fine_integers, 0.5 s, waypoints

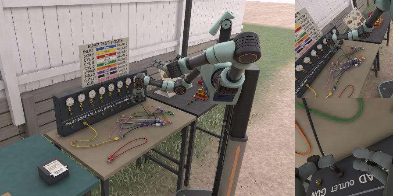R 563 -452 92, 11 -25 -96, 95 31 3, 28, tips 0 -24 129, 12 22 130, -12 22 131. L 351 99 553, 4 -94 -34, -91 11 -40, 126, tips 0 102 126, 12 -103 129, -12 -103 129. Base. Camera 455 1407 981, 1 -91 -42, -100 -2 3
56266,-45183,9178,17011,23454,-2043,2817,0,-2359,12932,1152,2170,13034,-1151,2166,13056,35138,9910,55283,12018,-18140,13021,12610,0,10223,12560,1151,-10274,12862,-1152,-10274,12861,0,0,0

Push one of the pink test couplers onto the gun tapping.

59552,-35602,6395,24345,16538,-2586,2846,0,-2404,12904,1152,2250,13022,-1152,2174,13048,35162,9905,55289,12018,-18144,13025,12610,0,10194,12531,1152,-10262,12835,-1152,-10262,12835,10,2,-2
